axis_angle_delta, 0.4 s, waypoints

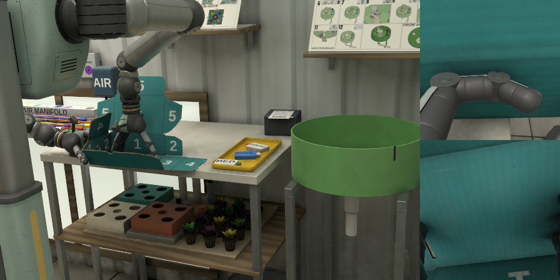R 447 -20 837, 0 1 -100, -1 100 1, 126, tips 0 -76 145, 23 74 146, 0 74 147, -23 74 146. L 432 102 851, 11 -98 -18, -99 -9 -14, 126, tips 0 98 131, 23 21 98, 0 -80 144, -23 -74 147. Base. Camera -975 -1035 1371, 85 44 -28, 44 -89 -6

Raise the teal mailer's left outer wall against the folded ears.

right position: -0.1 -0.2 -1.0; rotation: -0.74 -0.09 -0.67 0.7; gripper: 11.7; thumb: 0.0 0.7 0.3; index: 0.0 -0.5 0.2; middle: 0.0 -0.3 0.1; ring: 0.0 0.0 0.1
left position: -0.4 -0.5 0.5; rotation: -0.26 0.80 0.54 4.6; thumb: 0.0 -0.1 0.0; index: 0.0 0.1 0.1; middle: 0.0 0.4 0.2; ring: 0.0 0.6 0.2
base: 0.0 0.0 0.0
